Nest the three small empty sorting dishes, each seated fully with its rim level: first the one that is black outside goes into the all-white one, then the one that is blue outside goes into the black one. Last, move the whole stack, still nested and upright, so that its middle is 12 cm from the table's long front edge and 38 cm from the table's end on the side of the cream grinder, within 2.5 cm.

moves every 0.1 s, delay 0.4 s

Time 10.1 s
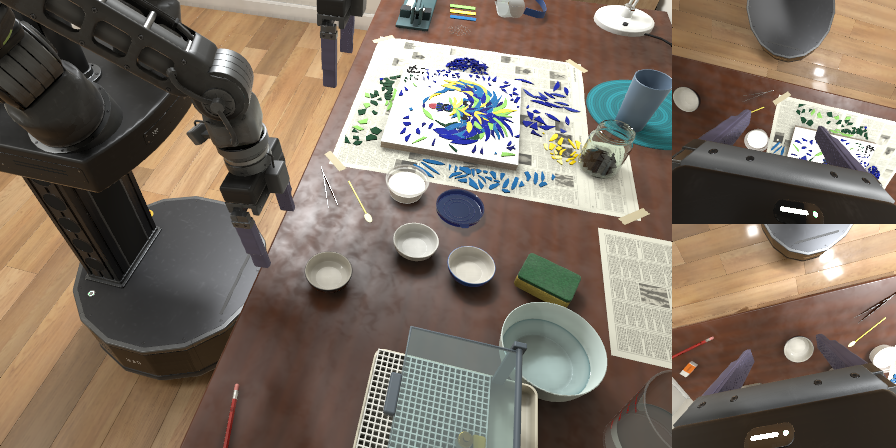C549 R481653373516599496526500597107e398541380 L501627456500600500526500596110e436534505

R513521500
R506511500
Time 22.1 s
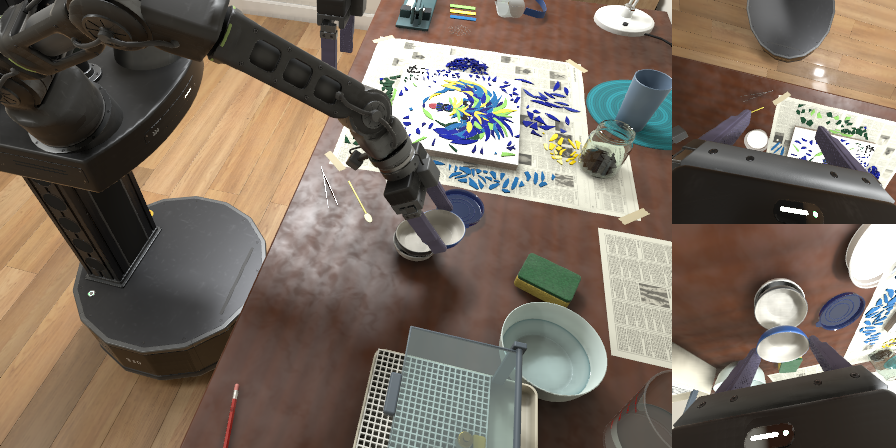C549 R544662389555582486526499597084e435561395 L501627457500600500526500596110e436534505

R499499501
hold
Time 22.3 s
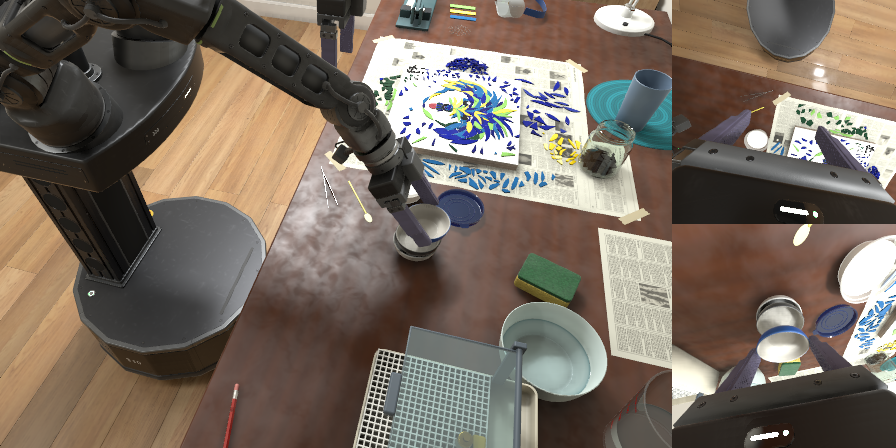C549 R539662391554583486526500596084e433558396 L501627457500600500526500596110e436534505

R499499501
R500504500
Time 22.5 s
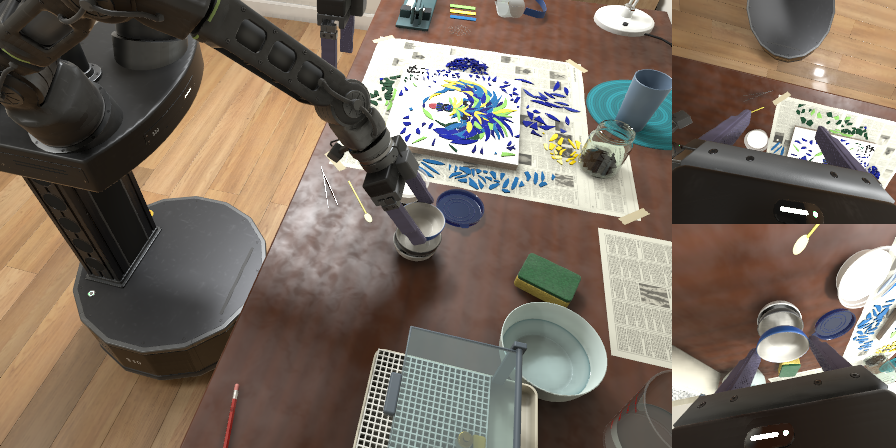C549 R539663391554583486526500596084e433558397 L501627457500600500526500596110e436534505

R500509500
R500511500
R500510501499500500500
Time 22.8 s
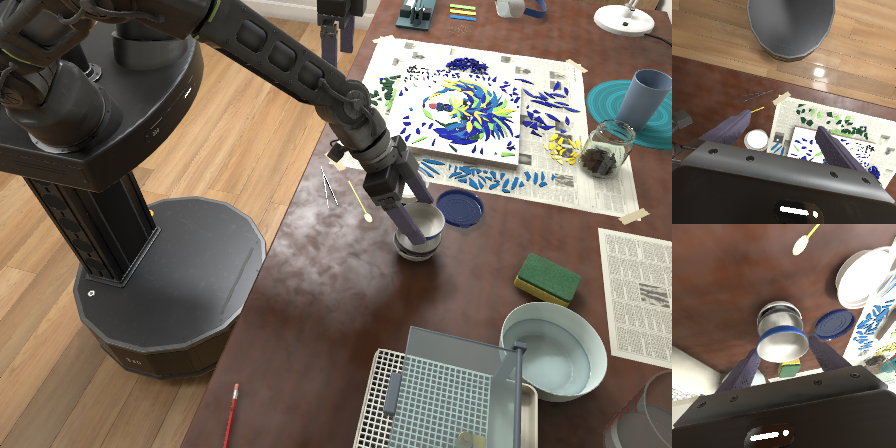C549 R539662391554583486526500597084e433558397 L501627457500600500526500596110e436534505

R499509500
R499506500500500500520
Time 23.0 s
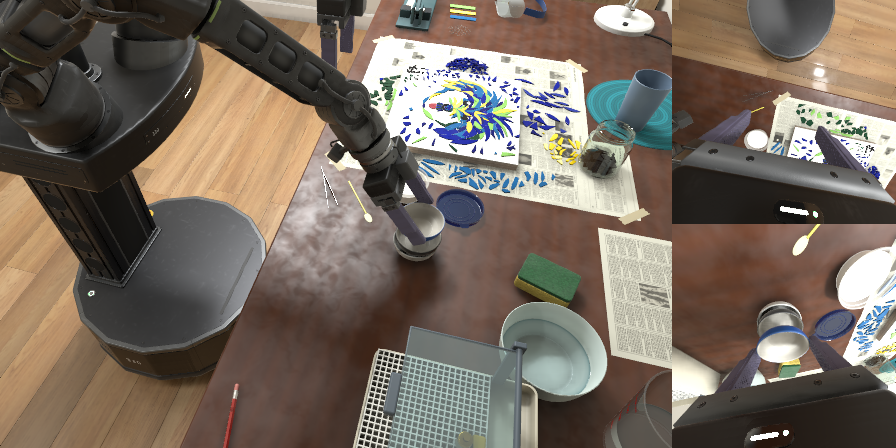C549 R539665391554583486526500597084e434559397 L501627457500600500526500596110e436534505

hold
hold
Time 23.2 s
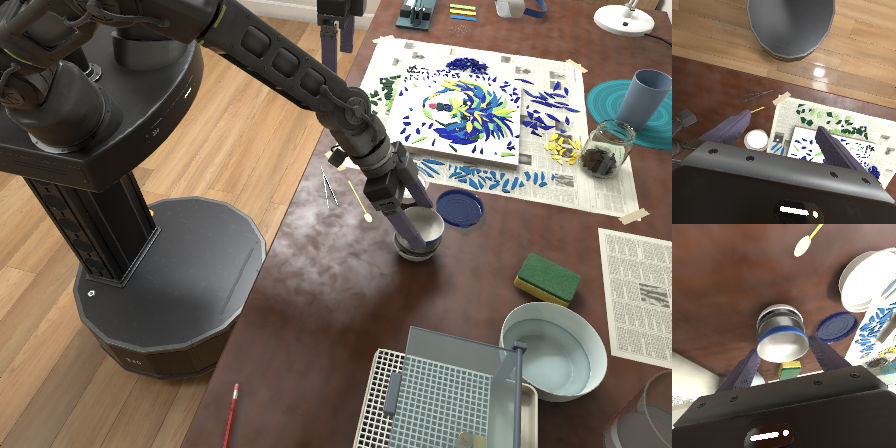C549 R540667391554583485526500597084e435560398 L501627457500600500526500596110e436534505

hold
R499500501
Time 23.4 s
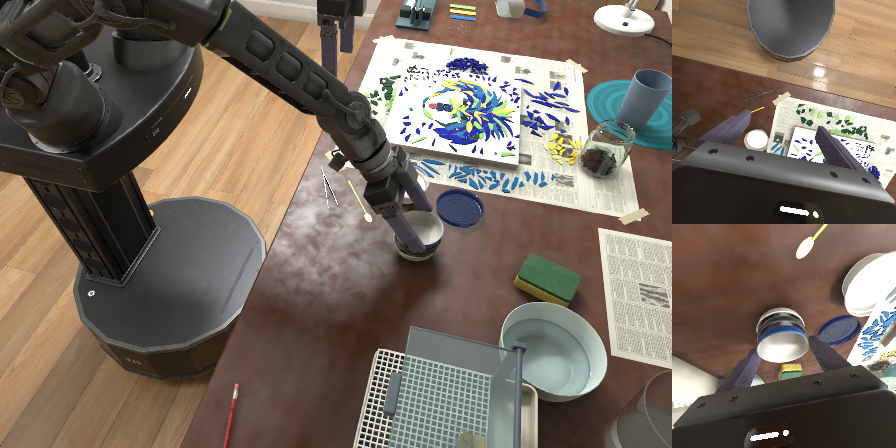C549 R540669391554583485526500597084e436561399 L501627457500600500526500596110e436534505

hold
hold
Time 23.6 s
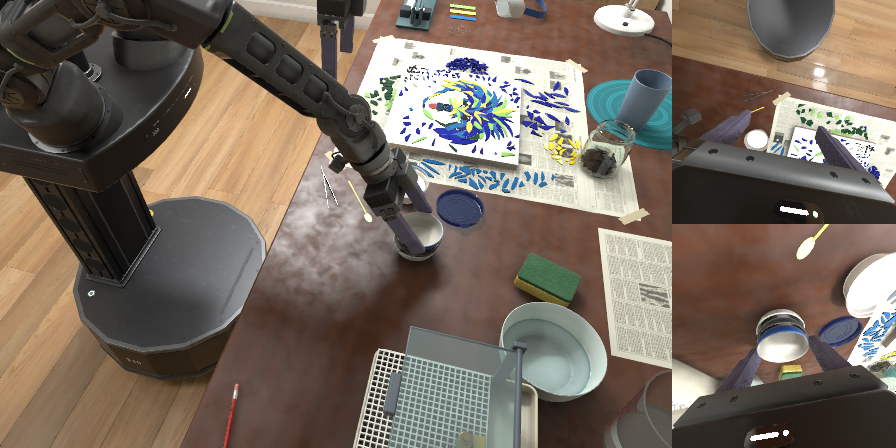C549 R540669391554583485526500597084e436561398 L501627457500600500526500596110e436534505

hold
R501509500501500502497
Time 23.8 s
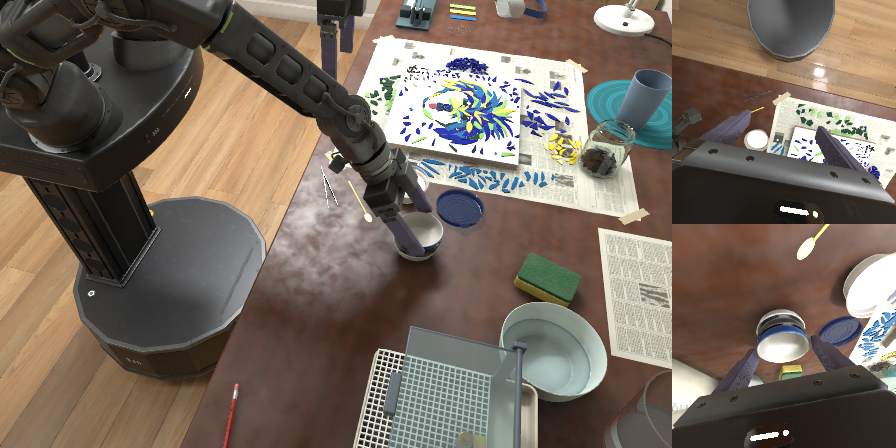C549 R540669391554583485526500597099e436561398 L501627457500600500526500596110e436534505

R503519499501500504494
R503521498501500504500
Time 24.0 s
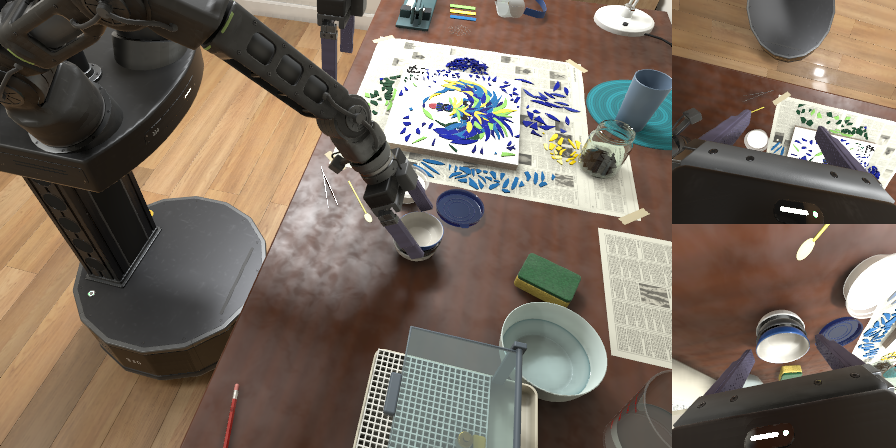C549 R540669391554583485526500597104e436561399 L501627457500600500526500596110e436534505

R503517500501500504500
R501509500
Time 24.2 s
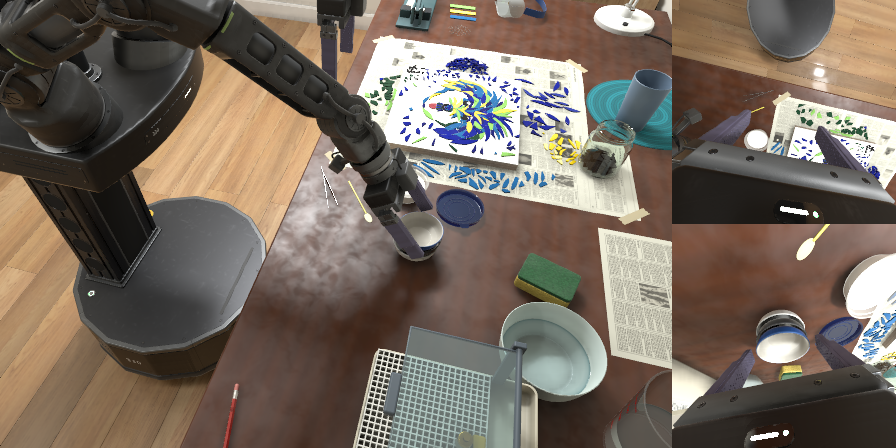C549 R540672391552584486526500597104e437563398 L501627457500600500526500596110e436534505

hold
hold
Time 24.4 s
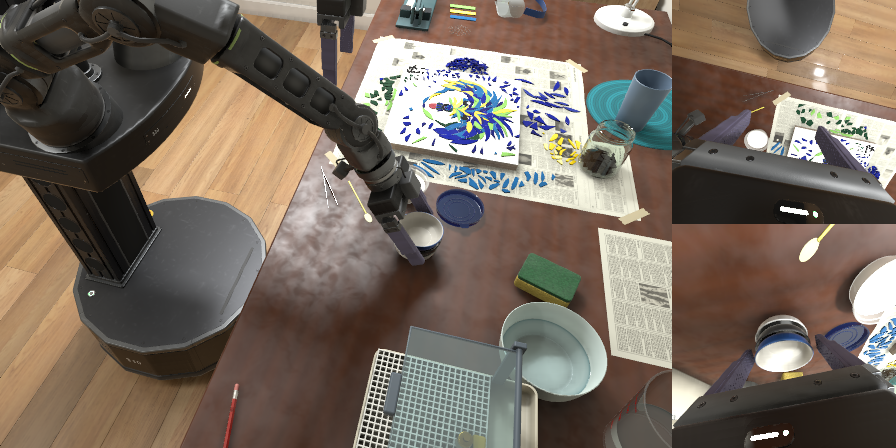C549 R541676391550586486526500597104e439567396 L501627457500600500526500596110e436534505

R499499501500500500479
hold
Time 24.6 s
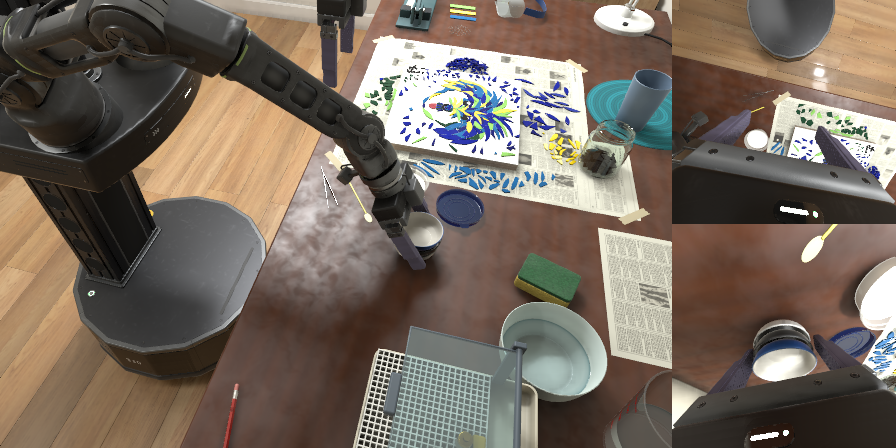C549 R541679391548587487526500597098e440570395 L501627457500600500526500596110e436534505

hold
hold
